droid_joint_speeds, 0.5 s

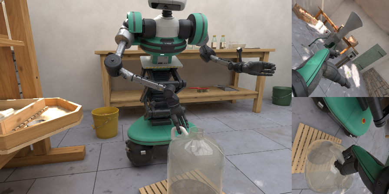R joints 60 28 -83 88 55 -55 -116, 461 -9 410, 58 23 -79, -81 26 -52, 0, tips 27 41 120, 21 54 124, 4 57 123, -12 56 120, -28 55 109. L joints -30 34 26 126 49 9 80, 487 370 732, 79 -61 -4, -61 -79 -5, 96, tips 15 12 123, 21 -106 124, 4 -106 125, -13 -107 122, -28 -104 102. Torso joints 72. Camera 1226 -312 792, -96 15 -24, 16 99 -2

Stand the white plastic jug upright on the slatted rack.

[0.01, 0.02, 0.01, 0.05, 0.00, -0.03, 0.02, 0.88, 0.000, -0.035, 0.010, 0.000, 0.032, 0.007, 0.000, 0.019, 0.003, 0.000, 0.016, 0.001, 0.000, 0.016, 0.000, 0.00, 0.00, 0.00, 0.00, 0.00, 0.00, 0.00, 0.00, 0.000, 0.000, 0.000, 0.000, 0.000, 0.000, 0.000, 0.000, 0.000, 0.000, 0.000, 0.000, 0.000, 0.000, 0.000, 0.000]
